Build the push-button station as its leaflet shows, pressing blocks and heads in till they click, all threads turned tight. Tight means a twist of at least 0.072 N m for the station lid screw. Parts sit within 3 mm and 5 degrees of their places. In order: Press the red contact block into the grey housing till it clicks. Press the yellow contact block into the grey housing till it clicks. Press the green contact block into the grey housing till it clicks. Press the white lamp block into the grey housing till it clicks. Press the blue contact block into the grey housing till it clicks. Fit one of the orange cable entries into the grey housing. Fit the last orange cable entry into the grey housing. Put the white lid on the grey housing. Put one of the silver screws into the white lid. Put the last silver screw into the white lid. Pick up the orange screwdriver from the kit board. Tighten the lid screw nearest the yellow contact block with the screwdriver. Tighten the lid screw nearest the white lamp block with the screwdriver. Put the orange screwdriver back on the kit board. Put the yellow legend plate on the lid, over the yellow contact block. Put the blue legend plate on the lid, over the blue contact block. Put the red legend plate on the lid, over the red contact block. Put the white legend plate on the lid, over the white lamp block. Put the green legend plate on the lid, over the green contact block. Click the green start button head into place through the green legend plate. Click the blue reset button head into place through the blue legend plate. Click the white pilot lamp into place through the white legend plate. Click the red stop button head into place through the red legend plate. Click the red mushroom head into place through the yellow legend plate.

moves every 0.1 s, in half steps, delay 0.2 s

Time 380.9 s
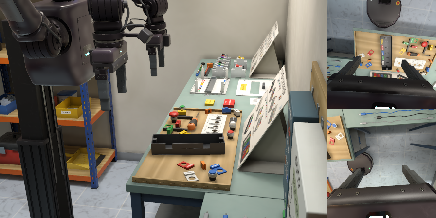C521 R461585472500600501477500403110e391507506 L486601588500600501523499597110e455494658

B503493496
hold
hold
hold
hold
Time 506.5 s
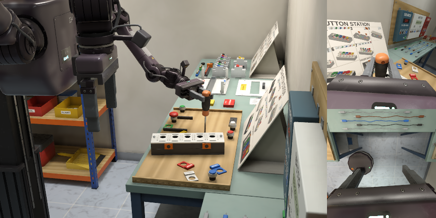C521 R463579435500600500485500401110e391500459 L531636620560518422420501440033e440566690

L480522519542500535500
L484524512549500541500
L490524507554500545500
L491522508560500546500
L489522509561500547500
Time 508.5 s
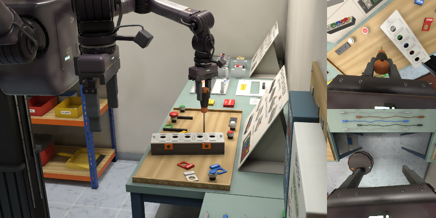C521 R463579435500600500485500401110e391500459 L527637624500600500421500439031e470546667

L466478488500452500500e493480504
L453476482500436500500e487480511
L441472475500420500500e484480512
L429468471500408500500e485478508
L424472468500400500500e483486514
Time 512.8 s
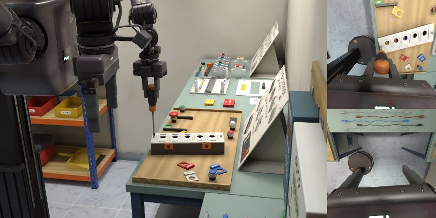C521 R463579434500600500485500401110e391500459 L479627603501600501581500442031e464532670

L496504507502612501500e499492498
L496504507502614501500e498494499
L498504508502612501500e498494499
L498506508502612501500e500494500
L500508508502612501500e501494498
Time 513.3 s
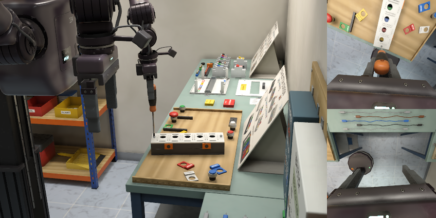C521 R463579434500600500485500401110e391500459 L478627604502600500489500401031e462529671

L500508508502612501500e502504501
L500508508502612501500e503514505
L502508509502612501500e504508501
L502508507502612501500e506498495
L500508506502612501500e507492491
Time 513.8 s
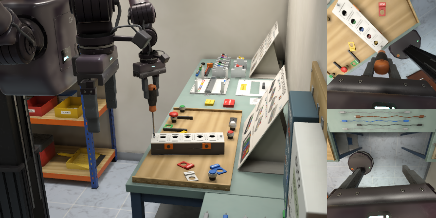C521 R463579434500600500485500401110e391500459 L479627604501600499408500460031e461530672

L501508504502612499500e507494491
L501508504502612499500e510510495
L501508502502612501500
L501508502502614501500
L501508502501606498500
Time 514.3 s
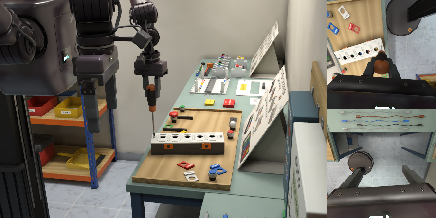C521 R463579434500600500485500401110e391500459 L480627604499600498420500560031e462530671

L499508504501566498500
hold
hold
hold
L499502504502498499500
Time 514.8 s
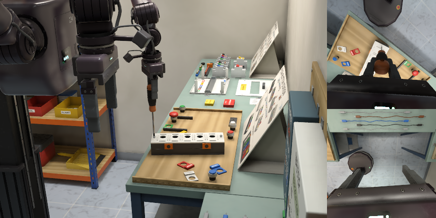C521 R463579434500600500485500401110e391500459 L480627604499600499469501595031e462530670

L497496503502486499500
L497496503501448498500e500498500
L496498505500408500500
L494498505500390500500
L494498505501386498500e498508506
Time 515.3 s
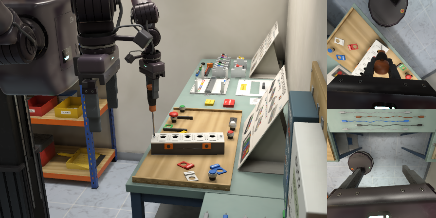C521 R463579435500600500485500401110e391500459 L480627604499600499428500569031e462530671

L493498504500386500500
L495498503500386500500
L495500503500386500500e502502499
L494500500500386500500
L494500500500386500500
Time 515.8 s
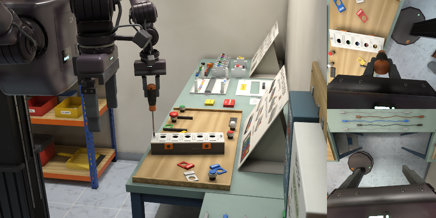C521 R463579435500600500485500401110e391500459 L479627605500600499402500479031e461532673

L494500500500386500500
L494500498500386500500e507504496
L494500498500386500500
L496500499499386502500e509502492
L497500497499384502500
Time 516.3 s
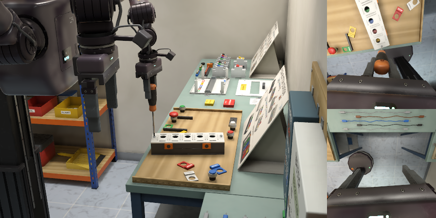C521 R463579435500600500485500401110e391500459 L478627604502600500484501401031e463534672

L497500497499386502500
L499500498499386502500e507504496
L499500498498386501500e504494495
L498500499498386499500e502488492
L500498500500386500500
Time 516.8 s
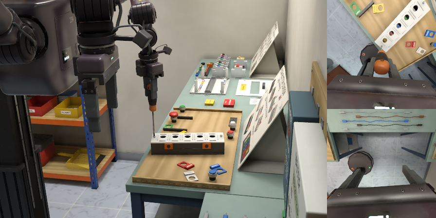C521 R463579435500600500485500401110e391500459 L479627603501600501573500432031e464534671

L502498501499384502500e504502495
L502500501499384502500
L501500502500394500500
L499502502500434500500
L499506502500484500500
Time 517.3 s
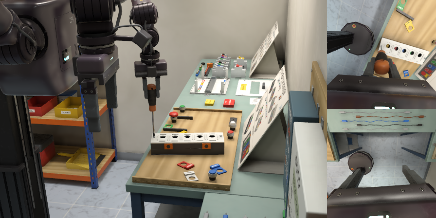C521 R463579435500600500485500401110e391500459 L479627603499600501593500537031e465535670

L495508503500546500500e503496497
L495508503498594499500e499492496
L495508503499614502500e501492498
L495508503499616502500e501494498
L494508505499616502500e499496502
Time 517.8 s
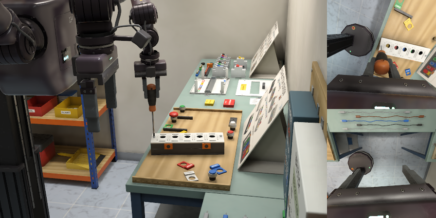C521 R463579434500600500485500401110e391500459 L479627602500600502599500485031e465534669

L492508506498618499500e496496501
L492508506498618499500e495496503
L494508507499618502500e497498503
L496508507499618502500e497502503
L496508507499618502500e498508508
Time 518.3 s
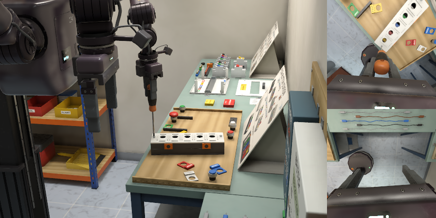C521 R463579434500600500485500401110e391500459 L478627603501600501522500402031e464532670

L498508508499618502500e499506504
L498508508499618502500e498500501
L498508508500618500500e498496499
L498508506500618500500e501496498
L500508506500618500500e501498496
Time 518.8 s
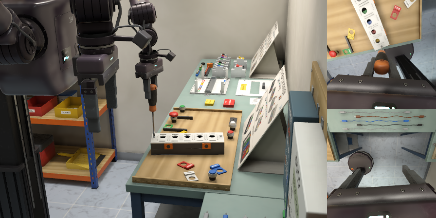C521 R463579434500600500485500401110e391500459 L479627604501600499423500436031e462531672

L501508504500618500500e502494494
L503508505500618500500e502492492
L503508505500618500500e503490490
L501508502500618500500
L502508501500618500500
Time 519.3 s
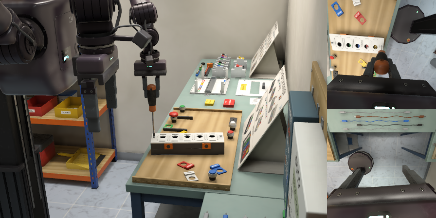C521 R463579434500600500485500401110e391500459 L480627604499600498408500539031e461529671

L500508500500618500500
L500508500501610498500
L499504502501566498500
L499498504500512500500
L498498506500454500500
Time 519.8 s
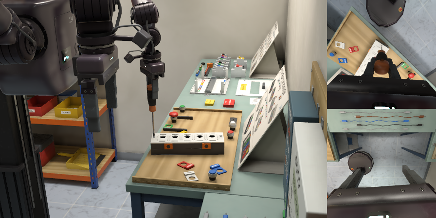C521 R463579434500600500485500401110e391500459 L480627604499600500466500594031e462527669

L496500507501408498500
L494500507501390498500
L494500505501386498500e500512506
L494500505500386500500
L494500505500386500500e500504500
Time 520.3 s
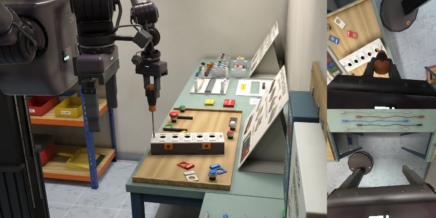C521 R463579435500600500485500401110e391500459 L480627604500600499409500542031e461531672

L495500503502386501500
L494500500502386501500
L494500500502386501500
L494500500500386500500e505504497
L494498500500386500500
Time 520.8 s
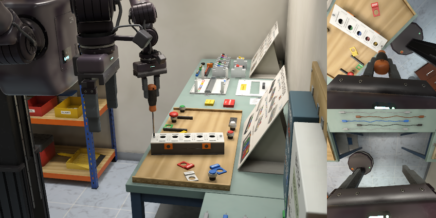C521 R463579434500600500485500401110e391500459 L479627604501600499420500440031e462533672

L494498498500384500500
L496500499500386500500e510506493
L499500498500386500500
L499500498499384502500e509502492
L501500498500386500500
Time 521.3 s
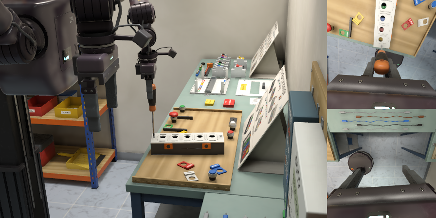C521 R463578435500600500485500401110e391500459 L478627603501600501517500401031e463534672

L500500500500386500500
L500498500500386500500e505502497
L500498500500386500500e503484490
L502500501500386500500e502484492
L502502501500386500500
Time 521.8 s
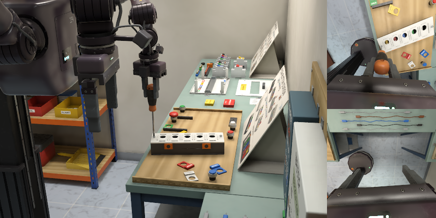C521 R463579435500600500485500401110e391500459 L479627603500600501595500469031e465534670

L501506502500394500500
L499506502500434500500
L499506502498476499500
hold
hold
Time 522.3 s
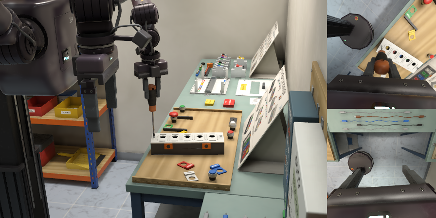C521 R463579434500600500485500401110e391500459 L479627603499600502591500541031e465535670

L495506503498550499500e499492498
L493508504498598499500
L493508504500616500500
L493508504500618500500e501496498
L494508507499618502500e498494499
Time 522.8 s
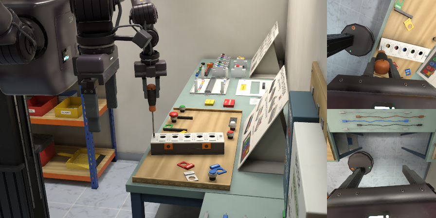C521 R463579434500600500485500401110e391500459 L479627603500600501599500485031e465534670

L494508507499618502500e498496501
L494508507499618502500e498496501
L493508509500618500500e496496501
L493508509500618500500e495496503
L495508509501618502500e499500502
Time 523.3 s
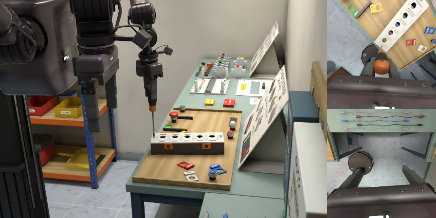C521 R463579434500600500485500401110e391500459 L478627603501600500532500405031e463531671

L497508510501618502500e498494499
L497508510501618502500e498494499
L498508508502618501500e501494498
L500508508502618501500e503496497
L500508508502618501500e504502499
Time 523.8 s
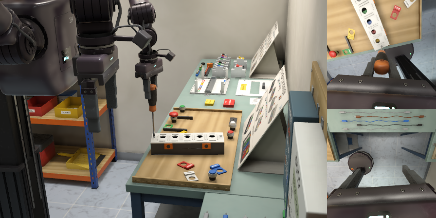C521 R463579434500600500485500401110e391500459 L479627604501600499423500436031e461530672

L500508506502618501500e506510500
L503508505502618501500e507506496
L503508505502618501500e509500492
L501508504500616500500e507492490
L501508502501616498500e508488488
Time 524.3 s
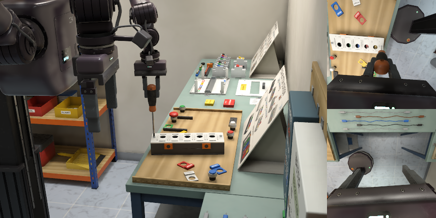C521 R463579434500600500485500401110e391500459 L480627605499600498404500529031e461530672

L499508502501618498500e507486483
L500508500501610498500
L499502502501566498500
L499498504500512500500
L498498506500454500500
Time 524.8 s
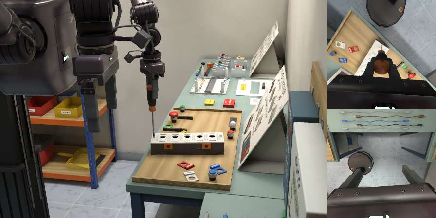C521 R463579434500600500485500401110e391500459 L480627604499600499466500594031e462527669

L496498507502410499500
L494498507502390499500e501510504
L494500505501386498500e500510506
L493500502500386500500
L495500503500386500500e501508502
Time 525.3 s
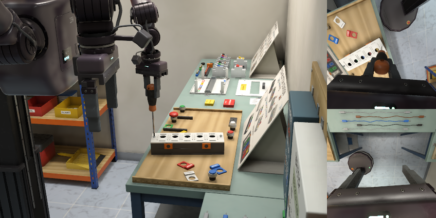C521 R463579435500600500485500401110e391500459 L480627605500600499410500543031e461530672

L495500503500386500500
L493498502500384500500
L491498502500384500500e505504497
L494500500500386500500e506500495
L494500498500386500500
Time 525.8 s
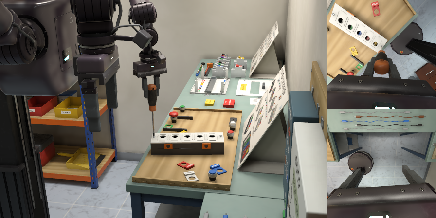C521 R463578435500600500485500401110e391500459 L478627605501600499428500431031e461532673

L494500498502386501500e509494490
L497500497502386501500
L497500497499386502500e509500492
L498500499500386500500
L499500498500386500500
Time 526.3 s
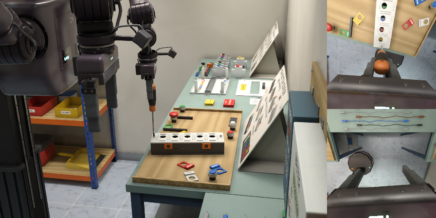C521 R463579434500600500485500401110e391500459 L478627604501600501527501404031e463532671

L499500498499386502500e509508496
L500498500498386499500
L500500500498386499500e502506499
L502500501500384500500
L502498501499384502500
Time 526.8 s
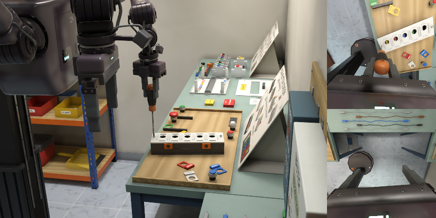C521 R463579435500600500485500401110e391500459 L479627603500600502598500479031e464534670

L502498501498394501500e501510502
L499504502498436499500
L498506501500484500500
L496506501500544500500
L494508500498592501500e499492496
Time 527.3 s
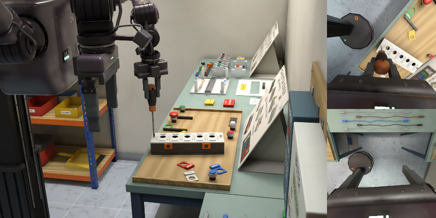C521 R463579435500600500485500401110e391500459 L479627603499600501592500539031e465535670

L493508502498614501500
L493508502498618501500
L493508504498618501500
L493508504498618501500e496496501
L494508507499618502500e496492501
